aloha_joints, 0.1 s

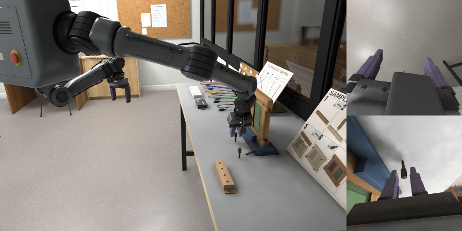R joints 50 68 -73 60 -44 17 49, 521 -568 44, 39 26 -88, -55 83 0, 28. L joints 23 -9 -9 87 -14 -111 25, 533 102 112, 0 0 -100, 0 -100 0, 94. Torso joints 495. Base. Camera -568 -884 578, 80 47 -37, 50 -87 -4
[0.394, -0.165, -0.162, 1.518, -0.243, -1.944, 0.440, 1.00, 0.868, 1.181, -1.274, 1.051, -0.772, 0.292, 0.850, 0.29, 0.495, 0.000, 0.000, 0.000]

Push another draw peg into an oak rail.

[0.393, -0.165, -0.162, 1.518, -0.243, -1.944, 0.440, 1.00, 0.863, 1.183, -1.270, 1.057, -0.768, 0.286, 0.861, 0.00, 0.495, 0.000, 0.000, 0.000]
